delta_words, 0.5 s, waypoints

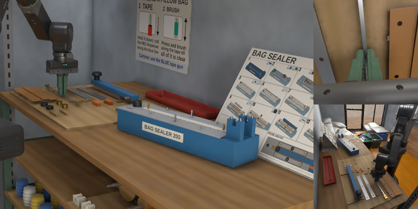R -342 430 1911, 0 100 0, -84 0 -54, 5. Base. Camera 461, 1 24 97, 100 -4 0

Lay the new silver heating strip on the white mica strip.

R right 48 up 45 near 54 ccw 1 close 5 B500500500
